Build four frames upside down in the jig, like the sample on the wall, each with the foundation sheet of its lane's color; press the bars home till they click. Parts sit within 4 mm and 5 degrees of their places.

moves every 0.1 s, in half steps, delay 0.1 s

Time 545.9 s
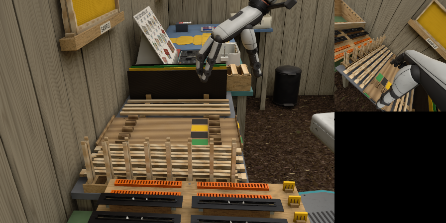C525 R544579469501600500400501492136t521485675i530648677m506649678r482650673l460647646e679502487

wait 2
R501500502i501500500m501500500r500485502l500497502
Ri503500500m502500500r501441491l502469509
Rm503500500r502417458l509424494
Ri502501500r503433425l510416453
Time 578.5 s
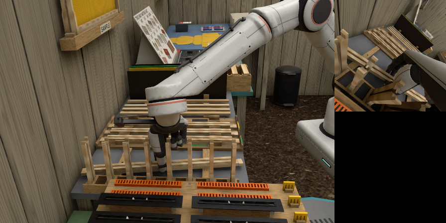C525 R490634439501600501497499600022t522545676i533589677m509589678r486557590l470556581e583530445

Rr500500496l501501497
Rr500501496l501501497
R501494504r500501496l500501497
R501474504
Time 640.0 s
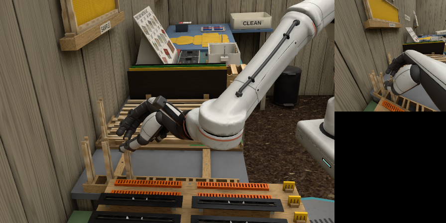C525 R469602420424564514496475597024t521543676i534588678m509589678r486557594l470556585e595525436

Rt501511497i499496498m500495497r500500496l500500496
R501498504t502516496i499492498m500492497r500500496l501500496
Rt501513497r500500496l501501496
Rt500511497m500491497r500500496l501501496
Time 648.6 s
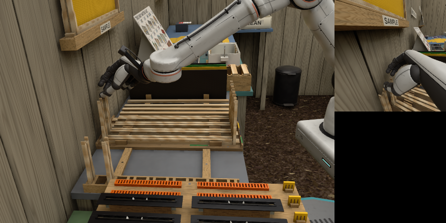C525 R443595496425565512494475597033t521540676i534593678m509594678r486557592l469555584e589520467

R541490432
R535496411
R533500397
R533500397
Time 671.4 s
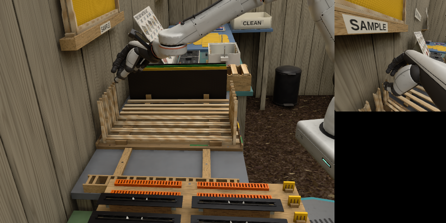C525 R451591522435576510484473595032t522540676i534593678m509594678r486557594l470556584e597514477

R518480497511486472500
R518482497511484472500
R516482498511484472500
R516484498511486472500
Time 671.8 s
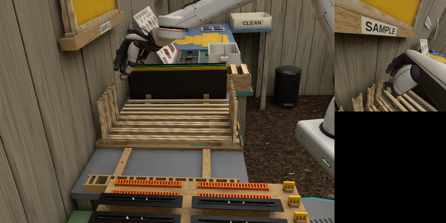C525 R455588521452587510467471590032t522540676i534593678m509594678r486557594l470556584e600512477

R516482498511486472500
R516484498509486473500
R512488499507490479500
R510492499506492486500
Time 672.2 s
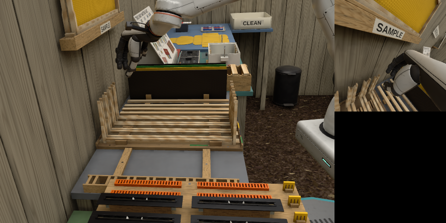C525 R459585521469594513453473584032t522540676i534593678m509594678r486557594l470556584e600512477

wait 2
R502498499
hold
Ri500501501
Rt521507500i501516502m500507503r500500502
Rt555534488i504550498m500526506r499500524l501497507
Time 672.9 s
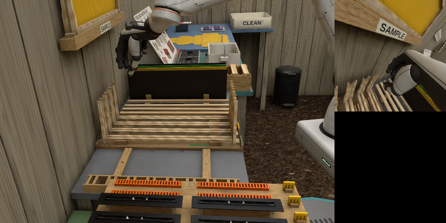C525 R460585521473595514450473582032t522540676i534593678m509594678r486557594l470556584e600512477

Rt568560467i504585478m499573500r494538568l495509540
Rt546576446i502584461m498605471r489612563l482557562
Rt500575441i499547471m497579469r491637516l466604533
Rt482548462i499517485m498536477r496600473l477599495
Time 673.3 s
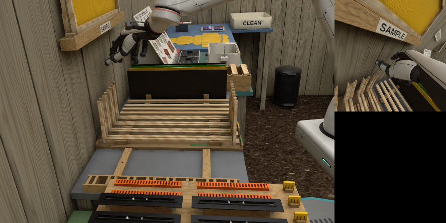C525 R460585521473595514450473582056t597600643i538681658m508673677r480604668l462569632e600512477

Rt487519485i500508492m499513488r501528485l493547484
Rt499497503i496492509m499496502r500502498l500514490
Rt498479514i487448534m498437527r501463521l502493505
Rt484461519i487400539m500372505r505403515l510447518
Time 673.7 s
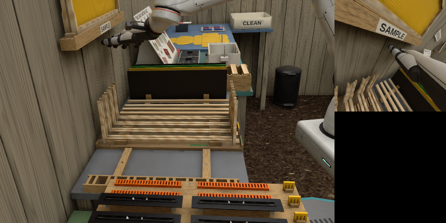C525 R460585521473595514450473582039t585644607i536698644m506711652r476695649l440664631e600512477

Rt464448511i494395520m503372448r509373465l523400492
R502498501500500500500t445443493i501425499m504427434r508410428l523409449
Rt450445491m502482461r504467441l506453445
Rt455446489i500486496l506491469
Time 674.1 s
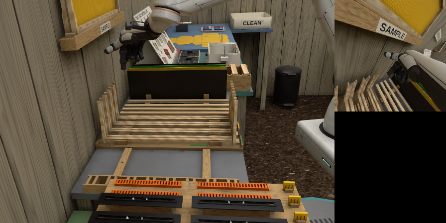C525 R460585521473595514450474582000t580620628i524583681m508564621r485560621l460563620e600512477

Rt456446487i499492498m500500492r500500492l505500492
R498500501t455444486i499495498m500501494l502501493
R478514502t457446488i498495498m500500495
R455528504t456443485r500500499
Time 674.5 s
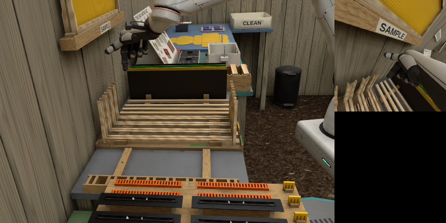C525 R460585521473595514450474582000t579620629i523576679m508562607r486557595l469555588e600512477

R440542507t480438476
R440540509500500500500t490460494i497498500
R460538505t490481500i495505502
R482534503t496496499i497498499
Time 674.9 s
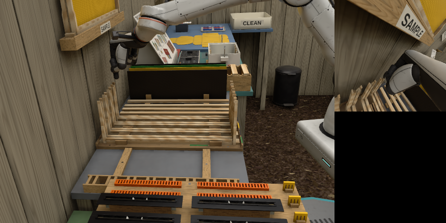C525 R448593522474596513449475582000t540569616i524569677m508562606r486557594l469555584e587521479

R496526501t497496499i497499499
R501524502t497498498i498500500
R502522499t497499499i498502501
R504528499t498500500i498501501
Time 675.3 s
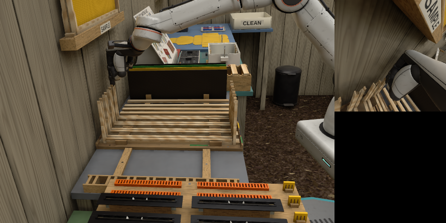C525 R446598523473595514449474582000t534562614i525567676m508562606r486557594l469555584e585523479

R502528499
R502528501t499500500i499502501
Rt499500500i499504501
hold
R502524499t499500500i499503501
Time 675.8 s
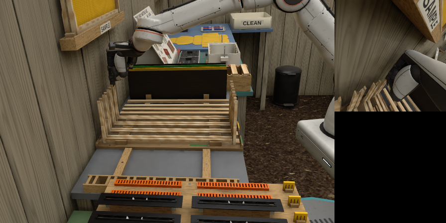C525 R446598522472595514450473582000t531562614i525567676m508562606r486557594l469555584e585523479

R502500499i499506502
R500474494i499505502
R495466462
R494474429
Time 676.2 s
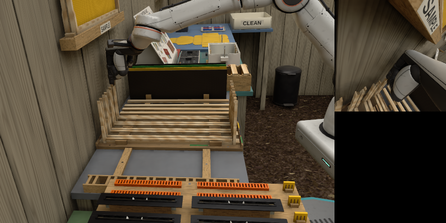C525 R445595519473595514449474582000t530562614i523574679m508562605r486557594l469555584e585523478

R495504433i501494498
R498522465
R501528489
R503530495i500501500
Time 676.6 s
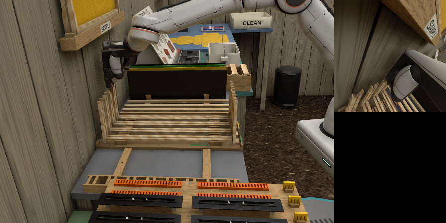C525 R444596510473595514450473582000t530562614i524569677m508562605r486557594l469555584e584524474

R503540497
R501548498i500497499
hold
R500550500i501495499
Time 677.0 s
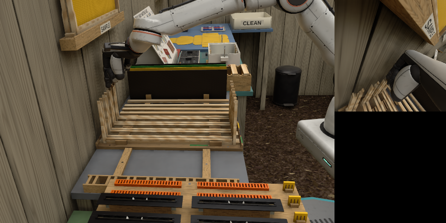C525 R444596510471595515450471582000t530562614i524571678m508562605r486557594l469555584e584523474

Ri501495498
hold
R499544498i501495498
R501518496i500499500
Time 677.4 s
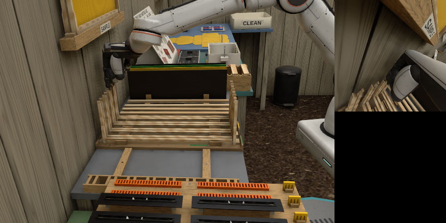C525 R444596510471594516450471582000t530562614i524571677m508562605r486557594l469555584e584523474

R499494490
R495486460i501496499
R492486429i501493497
R495500437i500497499
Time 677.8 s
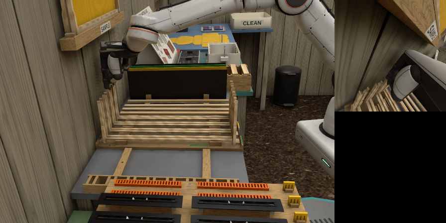C525 R443595504473595514449474582000t530562614i524569677m508562605r486557594l469555584e584524473

R498518465i500501500
R501528489
R502526499
R502522501i499503501
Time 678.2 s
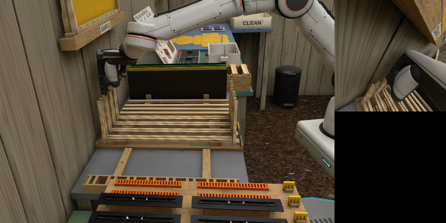C525 R442598497473595514449473582000t530562614i525567676m508562605r486557594l469555584e582526469

R502530501i499504502
R502530501
R502530501499502496500i500501500
hold
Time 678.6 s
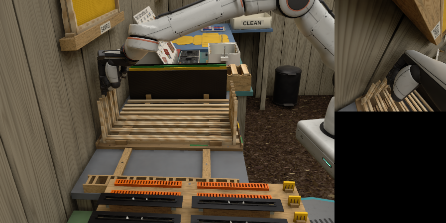C525 R442599497472595514450473582000t530562614i524568677m508562605r486557594l469555584e582525469

hold
hold
hold
hold
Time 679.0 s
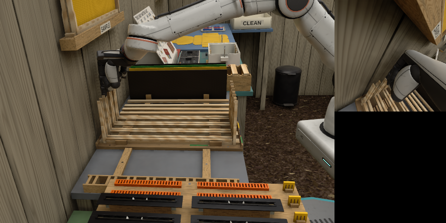C525 R442599497473595515450473582000t530562614i525565676m508562605r486557594l469555584e582526469

Ri499504502
Ri499505502
R502510501i499505502
R502482499i499503501
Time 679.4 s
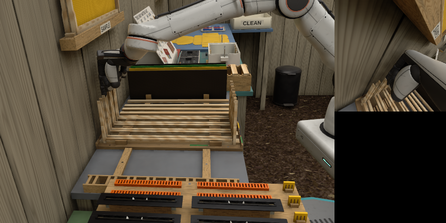C525 R442598497473595515450473582000t530562614i524568677m508562605r486557594l469555584e582526469

R497468476i499503501
R495468437i500501500
R496494428i500498500
R496516451
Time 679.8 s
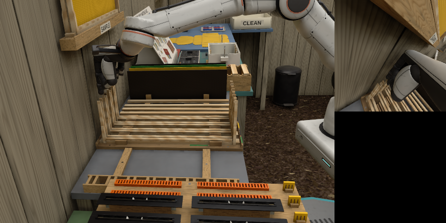C525 R441594488474595514450474583000t530562614i524570677m508562605r486557594l469555584e581526467

R499526482
R502526493
R504536499
R502546499i500499500
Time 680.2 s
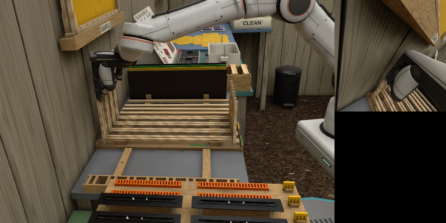C525 R441596484473595515450473582000t530562614i524569677m508562605r486557594l469555584e580528464

R502548499
R502548499i501497499
Ri501495498
Ri501494498
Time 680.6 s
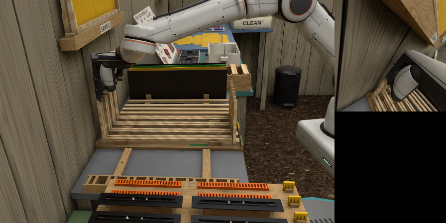C525 R441596484471595516451471582000t530562614i524572678m508562605r486557594l469555584e580528464

Ri501495498
R500540500i501494498
R500514500
R508488500495504495500i501493498
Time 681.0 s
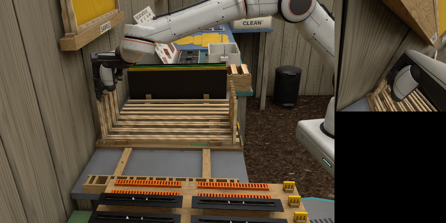C525 R441596484472595516450472582000t530562614i524572678m508562605r486557594l469555584e580528464

R530474496495518497500i501493498
R554462493496530499500
R564464490496534501500i500501500
R571472492498536499500i499503501
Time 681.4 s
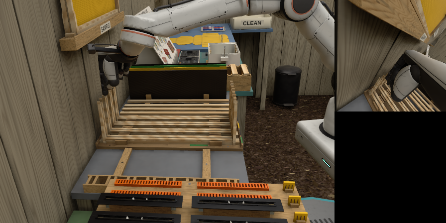C525 R448591482475595517463475589000t530562614i525565676m508562605r486557594l469555584e582526462

R585480490499534496500
R599486488499528496500
R605492489499522496500
R609496488498518494500
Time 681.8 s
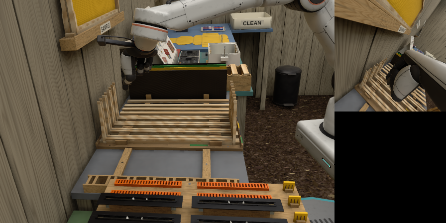C525 R467587480479596521484476596000t530562614i524568677m508562605r486557594l469555584e589521460

R609500490498516494500
R607500490498514494500
R607500490500514494500
R607500488500514494500
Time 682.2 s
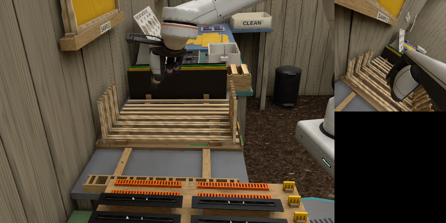C525 R490587477483596522493477597000t530562614i524568677m508562605r486557594l469555584e603511461

R607500488498514494500
R609500490498514494500
R609500490498514494500
R607500490498514494500
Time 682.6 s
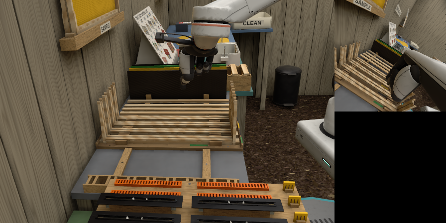C525 R515587474487597523503478597000t530562614i524568677m508562605r486557594l469555584e620504463

R609500490498516494500
R609502490500514494500
R607510488500512494500
R597518491498508494500
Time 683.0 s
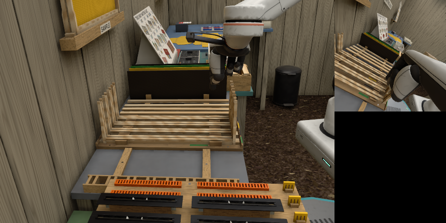C525 R535588471491597524511477597000t530562614i524568677m508562605r486557594l469555584e630502466

R576522495
R551518498
R525510499
hold
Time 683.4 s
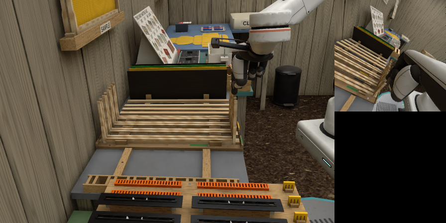C525 R550591470492597523513478597000t530562614i524568677m508562605r486557594l469555584e639501470

hold
hold
hold
hold
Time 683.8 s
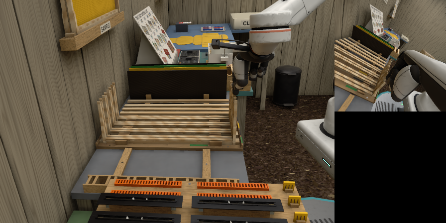C525 R550592470494597523513478597000t530562614i524568677m508562605r486557594l469555584e639501470

R501500502
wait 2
R501514504
R502526508
R504530505
R503526503501500502500
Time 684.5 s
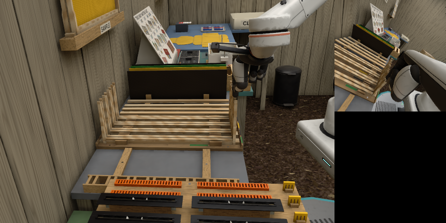C525 R550595470494597523513478597000t530562614i524568677m508562605r486557594l469555584e638501470

R501520502
R500518500
R500518500
R501518502
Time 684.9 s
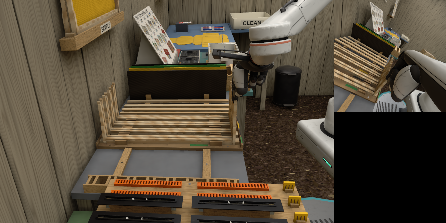C525 R550598470492597524513477596000t530562614i524568677m508562605r486557594l469555584e637501469

hold
Ri500499500
R501514504
R501494504
R501472510
R505468538
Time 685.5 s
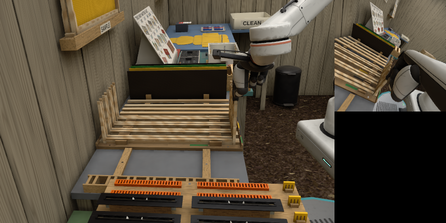C525 R550597470493597524513477596000t530562614i525566676m508562605r486557594l469555584e637501469

R509480566
R510500564500502500500
R506512542
R504522520
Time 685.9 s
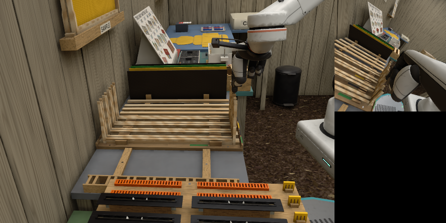C525 R551594481493597523513478597000t530562614i525566676m508562605r486557594l469555584e644501473

R502524508
R501524502
R500518500
R502518499i500502501
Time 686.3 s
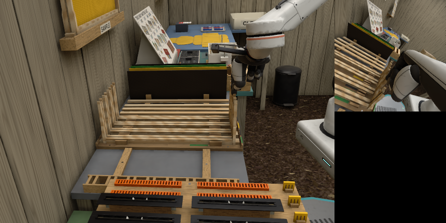C525 R552598483493597524514478596000t530562614i525566676m508562605r486557594l469555584e643500473

hold
Ri500502501
hold
R501514502i499502501
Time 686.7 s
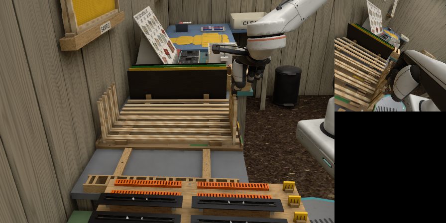C525 R552598483492597524514477596000t530562614i525567677m508562605r486557594l469555584e643500473

R501492504
R501472510
R503468539
R509482566i500498499
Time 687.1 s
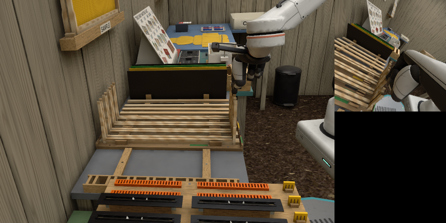C525 R552595484493597524514477596000t530562614i524569677m508562605r486557594l469555584e644501473

R510502564i500499500
R506512542i500499500
R504520520
R502524508
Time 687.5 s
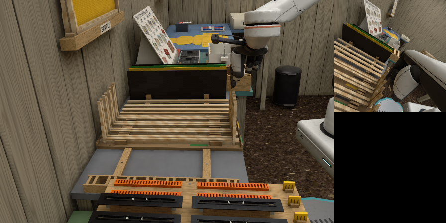C525 R553595495494597522514479597000t530562614i524569677m508562605r486557594l469555584e650501475

R501524502
R500520500
hold
hold
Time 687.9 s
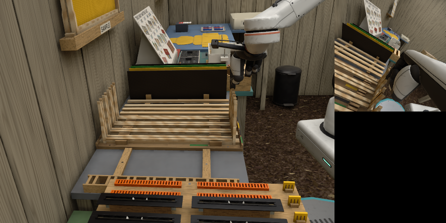C525 R553598496493597524514477596000t530562614i524568677m508562605r486557594l469555584e649501474

R501518502i500501500
hold
R501512502
R501492502i499503501
